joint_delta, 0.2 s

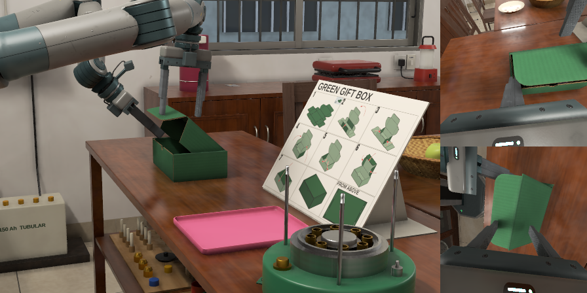R joints 104 13 -94 78 109 -95 -27, 632 -15 170, -11 0 -99, 99 3 -11, 88. L joints 113 26 -125 134 42 -77 122, 604 119 90, 72 2 -69, 2 -100 0, 0. Torso joints 555. Camera 175 -1673 439, 32 93 -21, 95 -32 0

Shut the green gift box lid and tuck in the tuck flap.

R485499494498489509494501 L494501496491502510496500 T499
